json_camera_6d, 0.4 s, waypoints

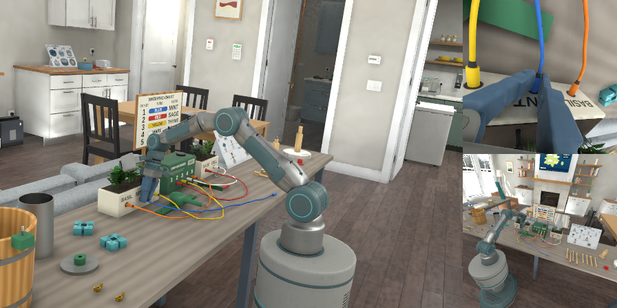R -372 193 1853, -26 97 2, -38 -8 -92, 10. Base. Camera 743, 11 -96 -25
{"arm": {"position": [-0.372, 0.193, 1.853], "rotation": [0.888, 0.247, -0.388, -0.381, -0.081, -0.921], "gripper": 0.010}, "base": [0.000, 0.000, 0.000]}

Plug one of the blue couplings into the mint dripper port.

{"arm": {"position": [-0.371, 0.193, 1.853], "rotation": [0.887, 0.247, -0.389, -0.381, -0.081, -0.921], "gripper": 0.024}, "base": [0.000, 0.000, 0.000]}
